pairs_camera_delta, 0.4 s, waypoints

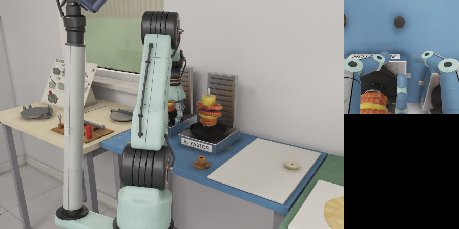R 9 22 1325, 2 94 33, -38 -30 88, 39, tips 0 -28 147, 24 13 147, -24 14 147. Base. Camera 580, -2 -95 -32

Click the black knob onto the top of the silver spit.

position x=-27 y=+80 z=-19 rotation rx=-0.1 ry=+0.0 rz=+0.2 grip=-1 thumb thumb_x=+0 thumb_y=+0 thumb_z=+0 index index_x=+0 index_y=+0 index_z=+0 middle middle_x=-1 middle_y=+1 middle_z=+0 | base forward=+0 left=+0 turn_left=+0.0
